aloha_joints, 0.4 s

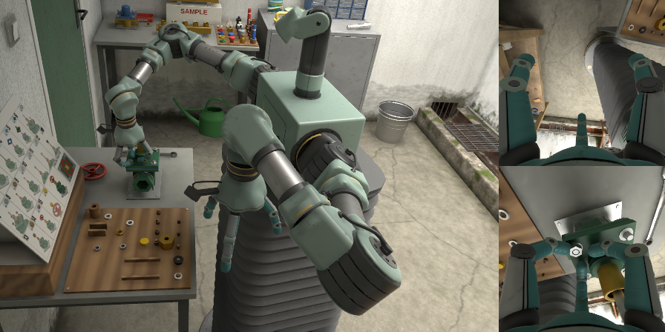R joints 103 57 -123 109 -114 87 -11, 425 -348 114, -9 -7 -99, -81 -57 11, 27, tips 0 -26 135, 17 9 133, -17 9 133. L joints 120 68 -81 137 -104 134 -35, 276 300 366, 0 0 -100, 50 -87 0, 142, tips 0 82 147, 71 -41 147, -71 -41 147. Torso joints 409. Base. Camera 488 889 967, -29 -77 -57, -95 30 9
[2.093, 1.191, -1.409, 2.390, -1.820, 2.340, -0.617, 1.00, 0.000, 0.082, 0.147, 0.071, -0.041, 0.147, -0.071, -0.041, 0.147, 1.797, 1.001, -2.146, 1.907, -1.994, 1.518, -0.192, 0.19, 0.000, -0.026, 0.135, 0.017, 0.009, 0.133, -0.017, 0.009, 0.133, 0.409, 0.000, 0.000, 0.000]

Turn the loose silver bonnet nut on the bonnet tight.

[2.092, 1.190, -1.416, 2.380, -1.828, 2.342, -0.628, 1.00, 0.000, 0.082, 0.147, 0.071, -0.041, 0.147, -0.071, -0.041, 0.147, 1.783, 0.896, -2.147, 1.799, -1.934, 1.499, -0.192, 0.16, 0.000, -0.019, 0.132, 0.016, 0.010, 0.132, -0.017, 0.010, 0.133, 0.408, -0.001, 0.000, -0.003]
